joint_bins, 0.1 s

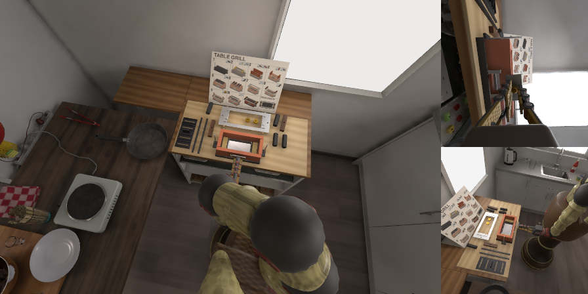R joints -70 34 97 62 -118 95 100, 381 259 102, 99 16 -1, 1 1 100, 12. Torso joints 419. Base. Camera 30 220 1046, 38 14 -91, 36 -93 0

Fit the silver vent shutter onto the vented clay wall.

128 133 121 133 129 129 131 0 127 128 128 128
